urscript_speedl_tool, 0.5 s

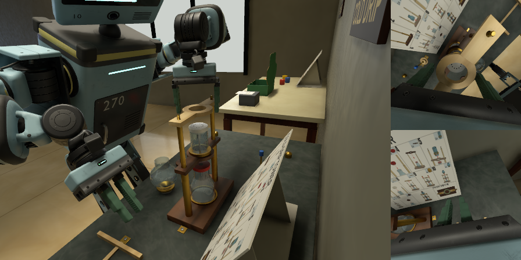R -146 298 322, 56 77 -32, -51 1 -86, 18. L -7 183 589, 0 100 0, -99 0 13, 99. Base. Camera 519, -3 39 92, 100 7 0

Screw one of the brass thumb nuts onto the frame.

speedl(in_tool([0.000, 0.000, 0.000, 0.00, 0.00, 0.00]), a=5) # right
rq_move(214) # right
speedl(in_tool([-0.007, -0.011, -0.051, 0.00, 0.01, -0.04]), a=5) # left
rq_move(48) # left
set_base([0.000, 0.000, 0.000])
